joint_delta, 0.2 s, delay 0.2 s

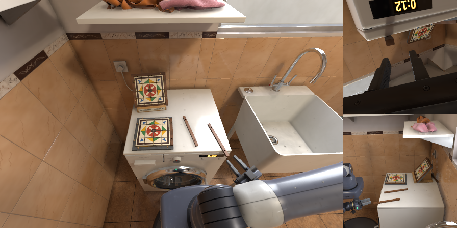R joints 88 73 113 69 85 -12, 274 -190 34, 92 39 -5, -39 91 -11, 36. Torso joints 538. Base. Camera 18 143 712, 66 -7 -75, -11 -99 0

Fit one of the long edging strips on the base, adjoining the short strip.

R532590515597516455500 B500500500
